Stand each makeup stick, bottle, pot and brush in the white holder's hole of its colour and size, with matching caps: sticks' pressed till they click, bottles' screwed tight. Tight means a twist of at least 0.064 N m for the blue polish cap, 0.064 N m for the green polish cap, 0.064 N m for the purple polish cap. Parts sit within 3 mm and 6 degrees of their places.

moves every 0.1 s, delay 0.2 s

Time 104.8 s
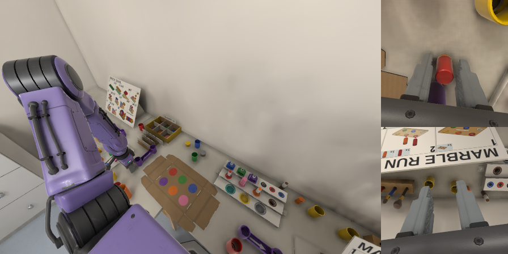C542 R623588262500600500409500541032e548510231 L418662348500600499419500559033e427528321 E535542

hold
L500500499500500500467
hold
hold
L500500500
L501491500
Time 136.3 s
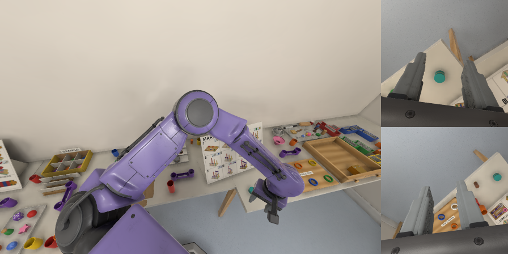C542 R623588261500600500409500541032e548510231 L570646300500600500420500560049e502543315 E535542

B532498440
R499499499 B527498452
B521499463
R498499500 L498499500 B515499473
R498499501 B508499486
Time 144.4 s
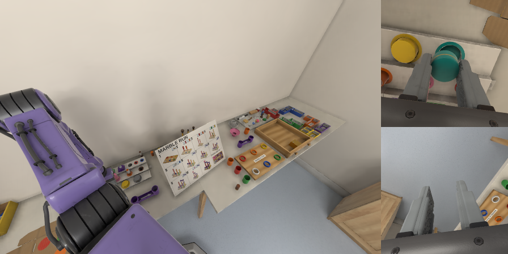C542 R623587262500600500409500541032e548510231 L390683331501600500412501452035e404546318 E535542

hold
hold
hold
L500502500
L501505500
L501509500
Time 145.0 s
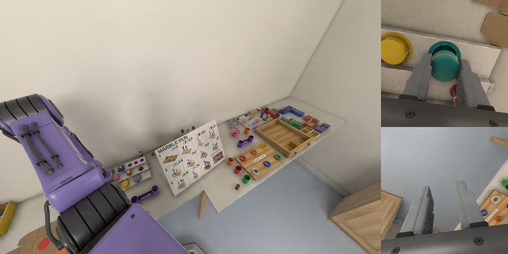C542 R623587262500600500409500541032e548510231 L388685331500600500412500452035e403548319 E535542

L501511499
L500513499
L500513499
L500509500
hold
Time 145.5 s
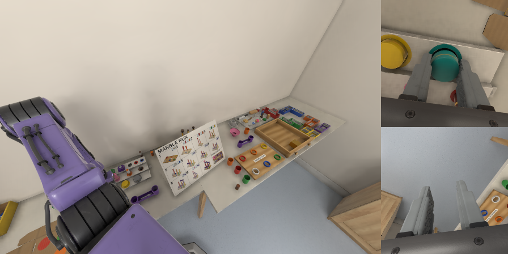C542 R623587262500600500409500541032e548510231 L388688331500600500412500452035e402552320 E535542

hold
hold
L500500500500500500512
hold
hold
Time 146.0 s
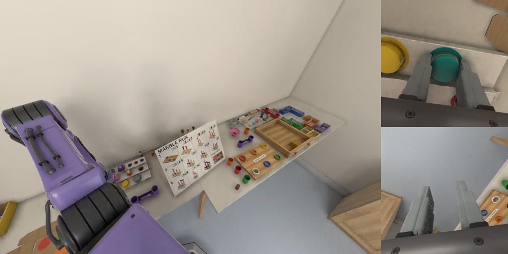C542 R623587262500600500409500541032e548510231 L388690331500600500412500452035e402553320 E535542

hold
L501499500
L502491500
L506481502500501501500
L518472511502502501500
L532467522504504502500
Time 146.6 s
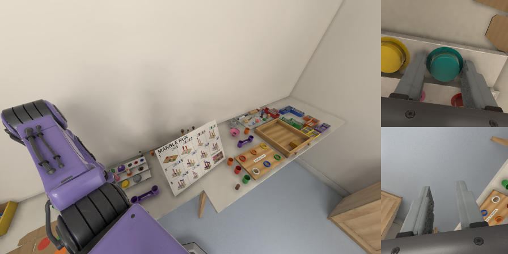C542 R623587262500600500409500541032e548510231 L389688331500600500412500452047e403551320 E535542

L542467536505505503500
L546469547506506503500
L543473557506507503500
L538477564506507502500
L530482571506507502500
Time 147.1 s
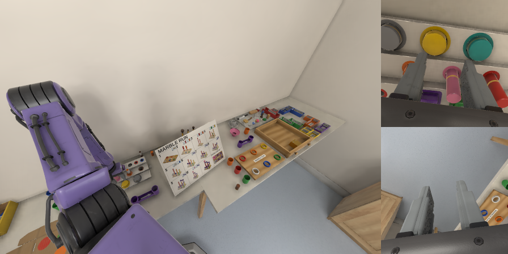C542 R623587262500600500409500541032e548510231 L402676344496600506409499458047e416540325 E535542

L524487575506507502500
L518493578507507502500
L514500578507507502500
L512506570506507502500
L511511558505506501500
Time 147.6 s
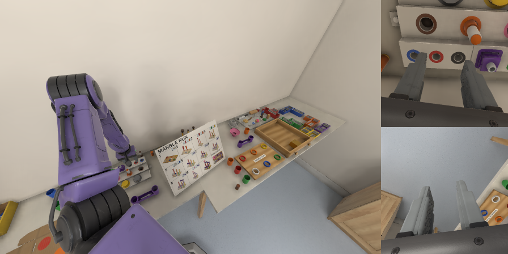C542 R623587262500600500409500541032e548510231 L411672372494599515406499466047e430541333 E535542

L508510538
L504507521503502500500
hold
hold
hold
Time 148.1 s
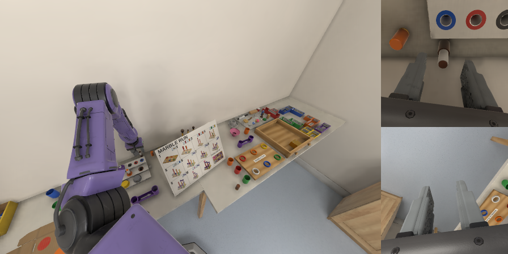C542 R623587262500600500409500541032e548510231 L414675387494598519404500471047e433548338 E535542

hold
L499509502500500500486
L498520503
L498530505
L497535506
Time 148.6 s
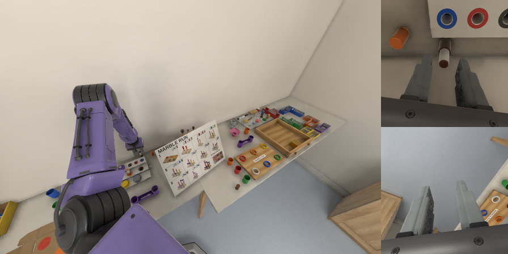C542 R623587262500600500409500541032e548510231 L414676388494598520404500471033e433548338 E535542

L498532507
L498526505
L499516503
hold
hold
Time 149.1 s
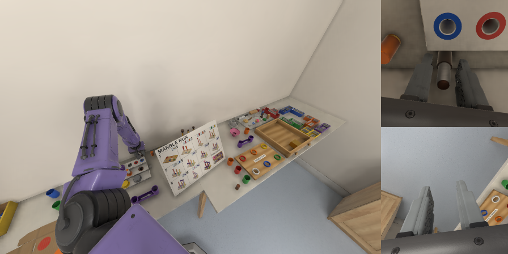C542 R623587262500600500409500541032e548510231 L413688390494598519404500471033e431560341 E535542

L500501500
hold
hold
L500500500500500500467
hold
hold
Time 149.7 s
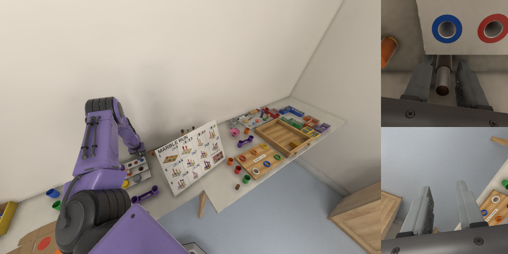C542 R623587262500600500409500541032e548510231 L413689390494598520404500471032e431561342 E535542

hold
L500498500
L501487499500498500500
L501473496500496500500
L504459489500494500500
L506453478500493500500
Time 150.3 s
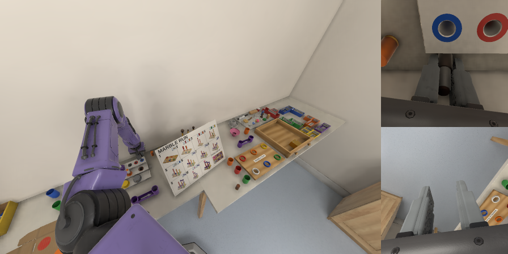C542 R623587262500600500409500541032e548510231 L413687390494598520404500471019e431561341 E535542

L510459464500492500500
L513471452500491501500
L515489444500490500500
L515505442500490500500
L513516450499491500500
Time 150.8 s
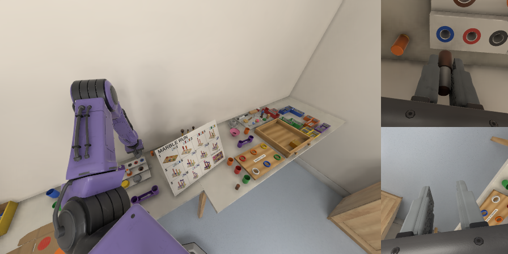C542 R623587262500600500409500541032e548510231 L417673378492598520408500460019e435542336 E535542

L510522462499493500500
L507518477
hold
L502504496500499500500
hold
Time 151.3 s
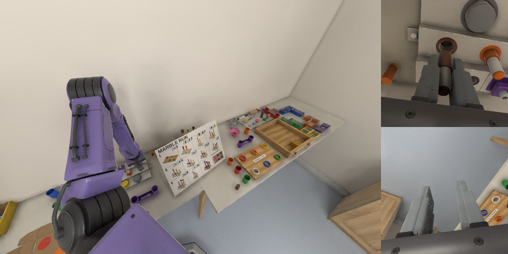C542 R623587262500600500409500541032e548510231 L421679363490598518412500452019e434543336 E535542

L500500499
hold
hold
L499503500
L499505500
L499510500
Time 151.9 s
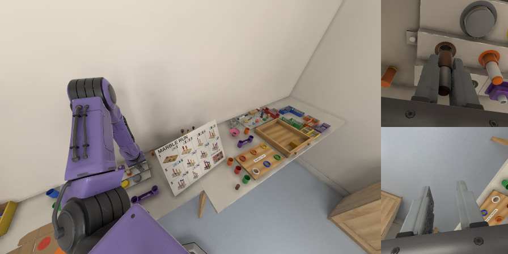C542 R623587262500600500409500541032e548510231 L421679363490598518412500452019e434543336 E535542

L500514500
L500517501
L500519501
L500515500
hold
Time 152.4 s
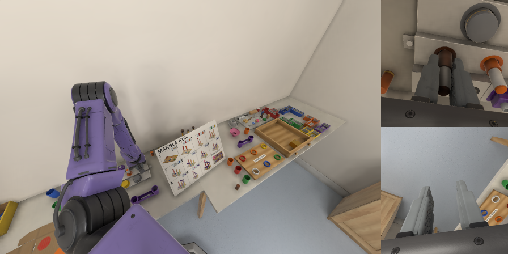C542 R623587262500600500409500541032e548510231 L421684363490598518412500452019e433548338 E535542

hold
hold
hold
hold
L500500500500500500514
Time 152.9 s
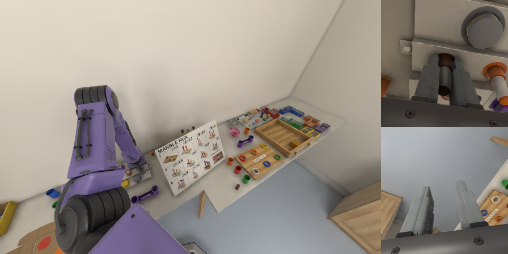C542 R623587262500600500409500541032e548510231 L421686363490598518412500452019e432550339 E535542

hold
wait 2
L500497500
L500484500
L501469500
L501456501499497499500
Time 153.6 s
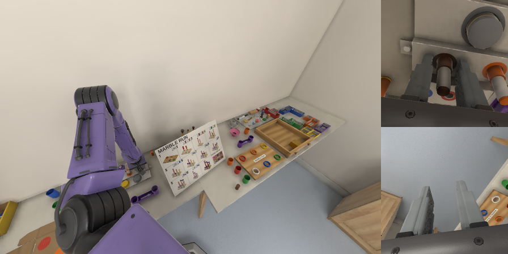C542 R623587262500600500409500541032e548510231 L421686363490598518412500452033e432550338 E535542

L502450504497493498500
L505456516496488497500
L510467531494484496500
L515485545493480495500
L520500555492478494500
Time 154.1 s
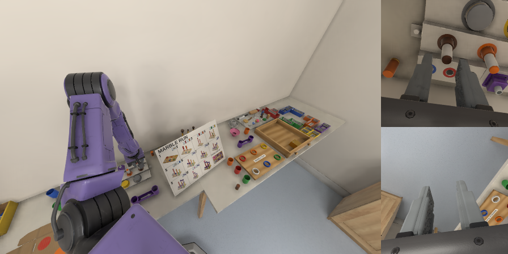C542 R623587262500600500409500541032e548510231 L422671366491598515416501446033e441537334 E535542

L522513559492477493500
L523520558493477493500
L520522550494479493500
L516521541496482494500
L510515526
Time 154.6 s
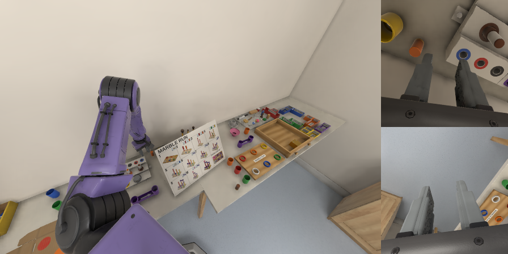C542 R623587262500600500409500541032e548510231 L427671383495600504433500426033e452546340 E535542

L505509515
hold
hold
L500500500
hold
